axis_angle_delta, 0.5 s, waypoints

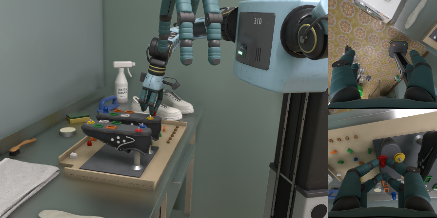R 353 -263 1074, 15 -10 -98, 56 83 0, 12, tips 18 -13 130, 19 15 131, -19 6 129, -19 -6 128. L 430 388 1361, 0 0 -100, 0 -100 0, 112, tips 19 66 131, 19 -66 131, -19 -66 131, -19 66 131. Base. Camera 574 853 1413, -23 -93 -28, -97 23 3

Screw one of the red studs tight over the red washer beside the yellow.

right position: -0.3 -0.4 0.0; rotation: 0.00 0.01 -1.00 14.6; gripper: 0.0; thumb: 0.0 3.0 -1.9; index: 0.0 -4.4 -3.3; middle: 0.0 -3.4 -2.9; ring: 0.0 3.5 -2.9
left position: 0.0 0.0 0.0
base: 0.0 0.0 0.0
